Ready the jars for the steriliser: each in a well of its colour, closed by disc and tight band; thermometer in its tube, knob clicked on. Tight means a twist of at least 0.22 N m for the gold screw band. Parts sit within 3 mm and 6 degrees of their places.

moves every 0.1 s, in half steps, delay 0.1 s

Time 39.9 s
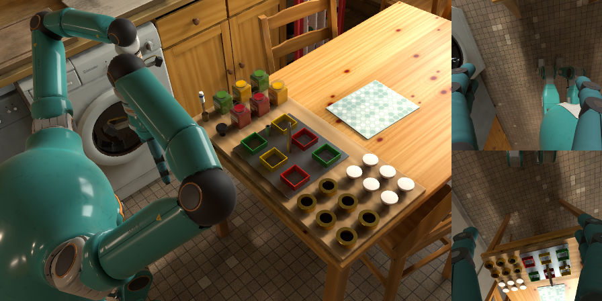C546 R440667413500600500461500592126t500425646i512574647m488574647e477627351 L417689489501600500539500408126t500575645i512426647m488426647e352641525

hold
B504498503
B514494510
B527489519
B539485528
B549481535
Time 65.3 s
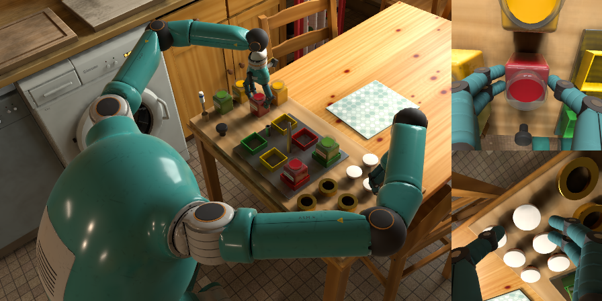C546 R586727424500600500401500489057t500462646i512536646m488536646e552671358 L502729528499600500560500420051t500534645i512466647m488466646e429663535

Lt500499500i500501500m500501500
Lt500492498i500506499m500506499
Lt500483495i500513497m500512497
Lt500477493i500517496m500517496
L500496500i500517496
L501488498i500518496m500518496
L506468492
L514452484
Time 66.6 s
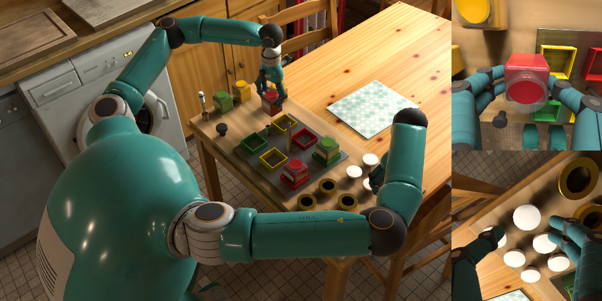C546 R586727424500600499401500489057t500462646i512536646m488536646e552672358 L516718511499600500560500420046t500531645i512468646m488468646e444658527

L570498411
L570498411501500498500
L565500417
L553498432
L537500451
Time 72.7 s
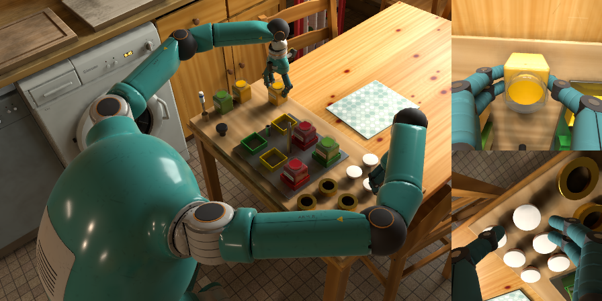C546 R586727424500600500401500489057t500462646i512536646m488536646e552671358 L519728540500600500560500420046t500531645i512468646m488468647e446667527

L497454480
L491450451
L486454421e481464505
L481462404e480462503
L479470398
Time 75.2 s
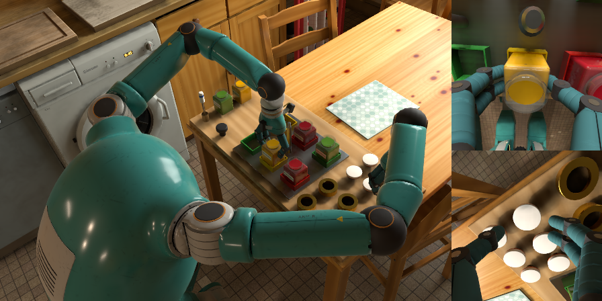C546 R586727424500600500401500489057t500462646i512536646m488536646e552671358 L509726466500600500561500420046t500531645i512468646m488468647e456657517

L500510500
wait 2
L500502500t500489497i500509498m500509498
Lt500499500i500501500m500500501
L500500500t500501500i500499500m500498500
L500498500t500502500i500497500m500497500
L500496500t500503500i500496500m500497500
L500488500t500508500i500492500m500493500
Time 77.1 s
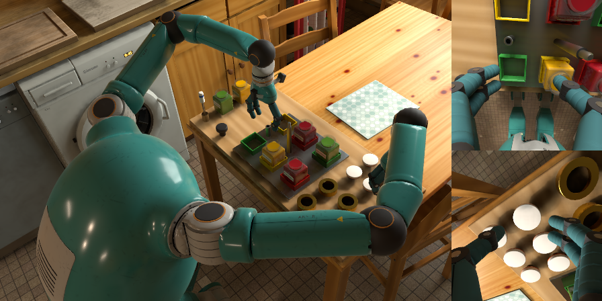C546 R586727424500600500401500489057t500462646i512536646m488536646e552671358 L503709488500600500561500421070t500544645i512457646m488457647e438652528

L470500607e438506531
L470500607e439506526
L470502607e444510523
L472500607e451506517
L473502602
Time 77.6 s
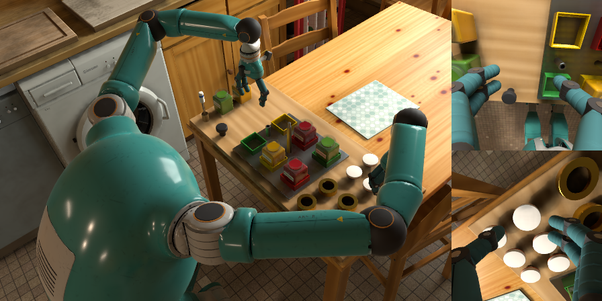C546 R586727424500600500401500489057t500462646i512536646m488536646e552670358 L496709517500600500561500421070t500544645i512457646m488457647e422653535

L472506600
L472516598
L474524591
L480526573
L486522549
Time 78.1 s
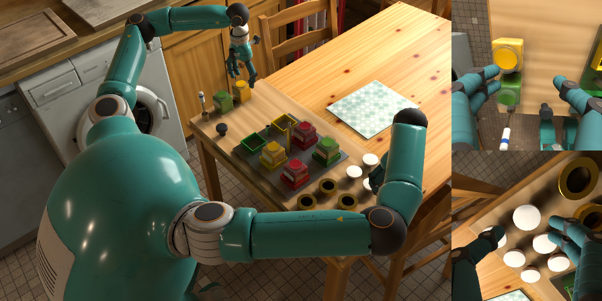C546 R586727424500600500401500489057t500462646i512536646m488536646e552671358 L489713543500600500561500421070t500544645i512457646m488457647e414657538

L493512527
hold
L500500500
hold
hold
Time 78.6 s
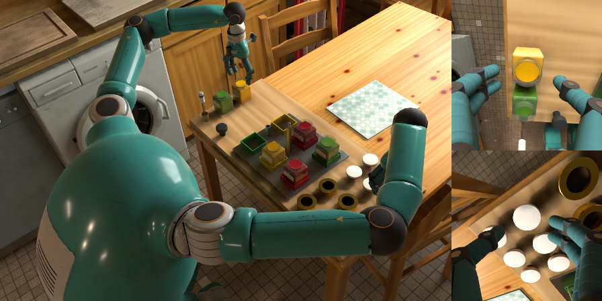C546 R586727424500600500401500489057t500462646i512536646m488536646e552671358 L487716548500600500561500421070t500544645i512457646m488457647e413658538

hold
L501526498498502501500t500495500i500505500m500505500
L501550498
L500556500500502500500t500495500i500505500
L500546500t500495500i500505500m500505500
L500534500t500495500i500505500m500505500e504506501
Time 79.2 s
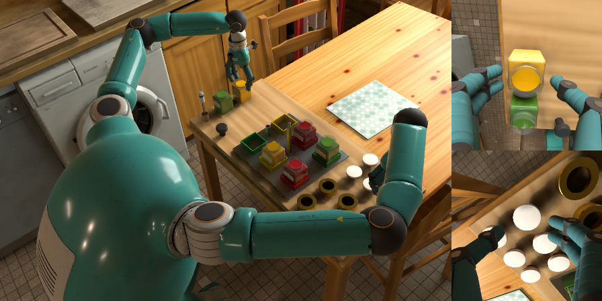C546 R586727424500600500401500489057t500462646i512536646m488536646e552671358 L487725548500600500560500420060t500539646i512462646m488462647e414662539

L500522500t500495500i500505500m500505500
L500510500t500495500i500505500m500505500
Lt500495500i500501500m500505500
Lt500495500i500499500m500500499
Lt500495499i500504499m500504499
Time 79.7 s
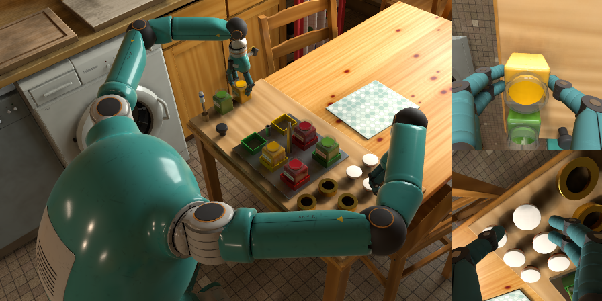C546 R586727424500600500401500489057t500462646i512536646m488536646e552671358 L487729548500600500560500420048t500532645i512467646m488467647e414663539

Lt500488497i500511498m500511498
Lt500480494i500518496m500518496
L500496500t500479493i500518496m500519495
L502488499t500478493i500519496m500519495
L505470495i500518496
L511456487
L525452469
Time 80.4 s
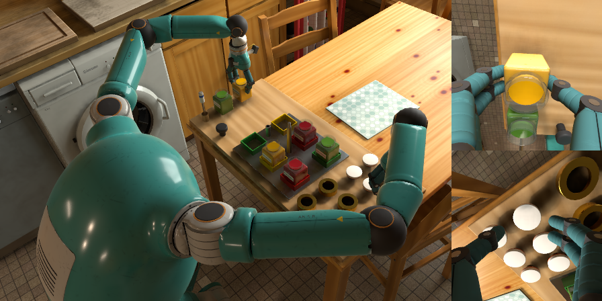C546 R586727424500600500401500489057t500462646i512536646m488536646e552671358 L488724546500600500560500420046t500531645i512468646m488468646e414661539

L539458453
L548472440
L551486435
L554496430e557490481
L561498424
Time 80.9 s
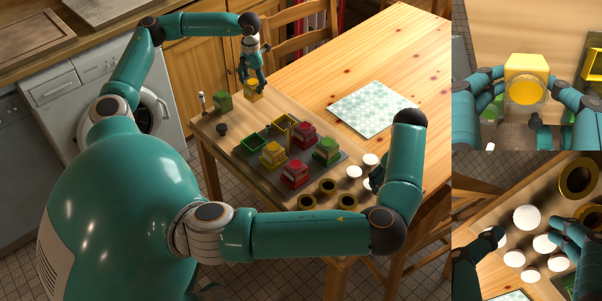C546 R586727424500600499401500489057t500462646i512536646m488536646e552671358 L501718531500600500560500420046t500531645i512468646m488468646e427658535

L562498422
L564498419
L560498422
L557498427
L545500443
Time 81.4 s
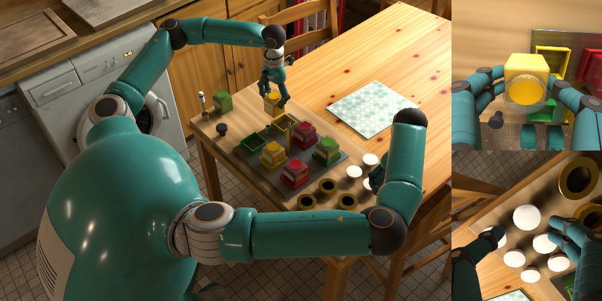C546 R586727424500600499401500489057t500462646i512536646m488536646e552671358 L517718510500600500560500420046t500531645i512468646m488468646e445659526

L531500461
L516498481
hold
L500498500
hold
L500500500
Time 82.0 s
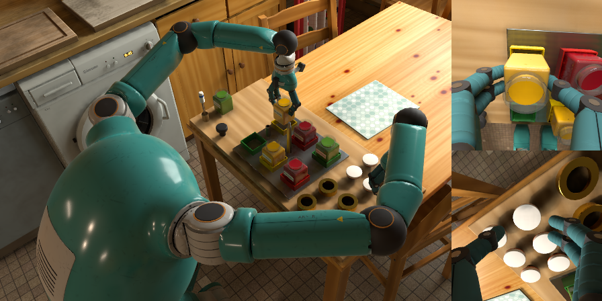C546 R586727424500600500401500489057t500462646i512536646m488536646e552671358 L521718504500600499560500420046t500531645i512468646m488468646e449659523

L500508500
L500520500
L500532500
L500538500
L500534500
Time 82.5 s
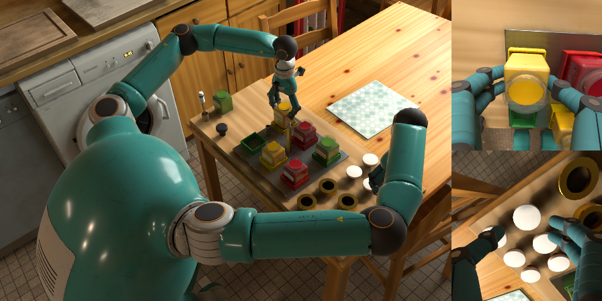C546 R586727424500600500401500489057t500462646i512536646m488536646e552671358 L522724504500600499560500420046t500531645i512468646m488468646e450662524

L500522500502500499500
L499510498
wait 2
L502502499t500483495i500514497m500514497
Lt500494499i500505500m500505500
L500500500t500501500i500499500m500499500
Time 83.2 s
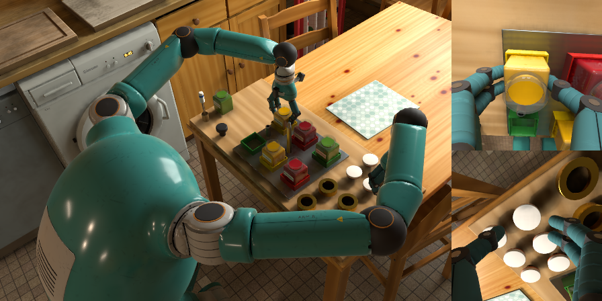C546 R585727424500600500401500489057t500462646i512536646m488536646e552671358 L522727504500600500560500420047t500531645i512467646m488467647e450663524

L500498500t500502500i500498500m500498500
L500496500t500503500i500497500m500497500
L500490500t500504500i500496500m500496500e498490499
L500470500t500511500i500491500m500491500e497478497
L501452502t500509500i500493500m500493500
L495438505
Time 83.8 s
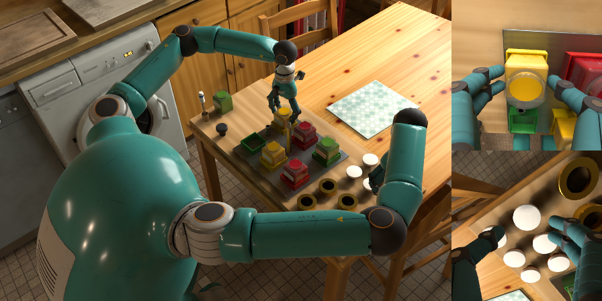C546 R586727424500600500401500489057t500462646i512536646m488536646e552670358 L522722504500600500560500420063t500540645i512460647m488460647e449659523

L484438510
L464454522
L444478531
L425492544
L412498552
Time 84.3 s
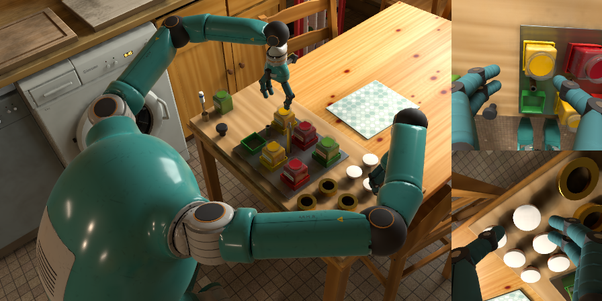C546 R586727424500600500401500489057t500462646i512536646m488536646e552671358 L512711510501600500560500420069t500544645i512458647m488458647e438655529

L407500555
L407500555499498502500e407496531
L407500555e403494523
L408500553e405496517
L410508552
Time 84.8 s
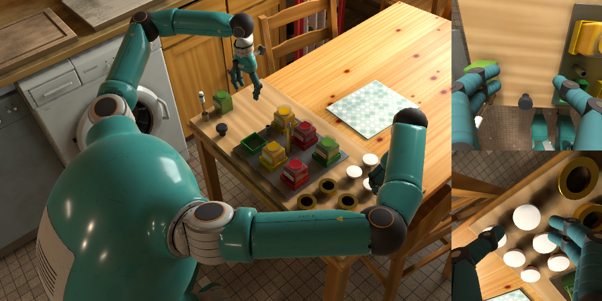C546 R586727424500600500401500489057t500462646i512536646m488536646e552671358 L488711525500600500561500421069t500544645i512458647m488458647e411654537

L418514548
L436520540
L457520526
L478514512
L493504504
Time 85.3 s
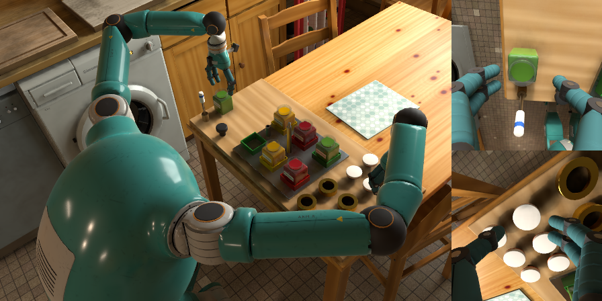C546 R586727424500600500401500489057t500462646i512536646m488536646e552671358 L470715535500600500561500421069t500544645i512458647m488458647e396656538

hold
L500500500
L500504500t500496500i500504500m500504500
L502526499t500495500i500505500m500505500
L502548499500502500500t500495500i500505500m500505500
L502554499t500495500i500505500m500505500
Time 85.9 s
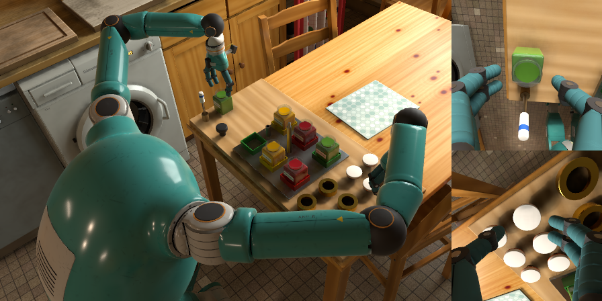C546 R586727424500600500401500489057t500462646i512536646m488536646e552671358 L470719535500600500561500421062t500540645i512461647m488461647e396658539

L500546500t500495500i500505500m500505500
L500534500t500495500i500505500m500505500
L499522498t500495500i500505500m500505500
L499512498t500495500i500505500m500505500
L500504500t500499500i500501500m500501500
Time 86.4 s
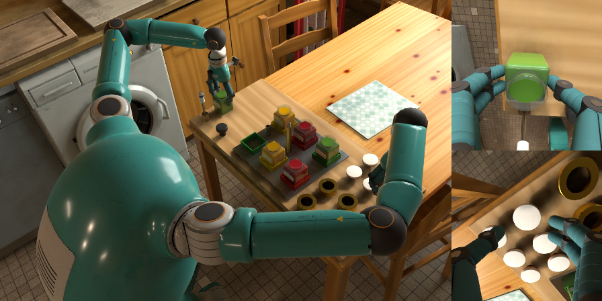C546 R586727424500600500401500489057t500462646i512536646m488536646e552671358 L470729535500600500560500420050t500534645i512467647m488467647e397660539

Lt500493499i500506499m500506499
Lt500484496i500513497m500513497
Lt500478493i500518496m500518496
hold
L500496500t500478493i500518496m500518496
L502488499
L505472495
L509456485e503478495
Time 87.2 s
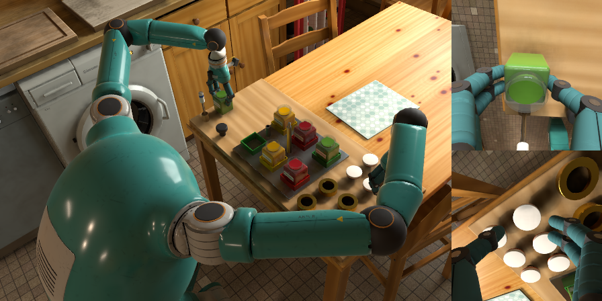C546 R586727424500600500401500489057t500462646i512536646m488536646e552671358 L470727535500600500560500420046t500531645i512468646m488468646e397660539

L518452464
L528456443
L535472429
L540486423
L542496417
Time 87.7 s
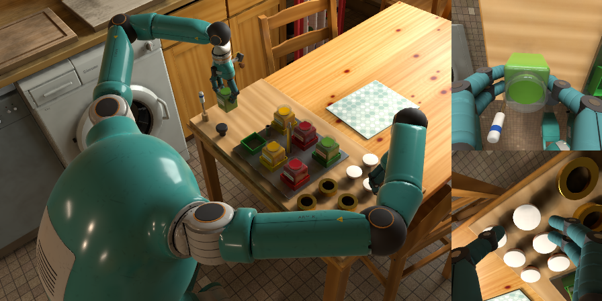C546 R586727424500600500401500489057t500462646i512536646m488536646e552671358 L477718522500600500560500420046t500531645i512468646m488468646e406656538

L545498412
L547498409e575488485
L545498410
L543500412499500498500
L540500417
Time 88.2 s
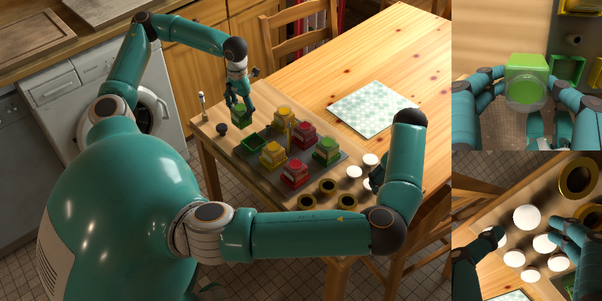C546 R586727424500600499401500489057t500462646i512536646m488536646e552671358 L489718498499600500560501420046t500531645i512468646m488468646e427654534

L532498434
L523498455
L512498476
hold
hold
